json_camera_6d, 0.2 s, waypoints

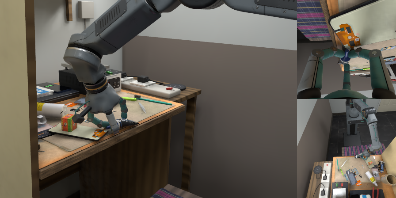R -104 80 854, 18 75 64, -42 -53 74, 36, tips 0 -13 132, 10 7 132, -45 28 149. Camera 341, 3 -96 -29
{"arm": {"position": [-0.104, 0.080, 0.854], "rotation": [-0.888, 0.405, -0.219, -0.422, -0.525, 0.739], "gripper": 0.036, "thumb": [0.000, -0.013, 0.132], "index": [0.010, 0.007, 0.132], "middle": [-0.045, 0.028, 0.149]}}

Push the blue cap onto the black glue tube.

{"arm": {"position": [-0.104, 0.082, 0.855], "rotation": [-0.892, 0.395, -0.221, -0.416, -0.522, 0.744], "gripper": 0.022, "thumb": [0.000, -0.010, 0.129], "index": [0.006, 0.004, 0.128], "middle": [-0.037, 0.021, 0.149]}}
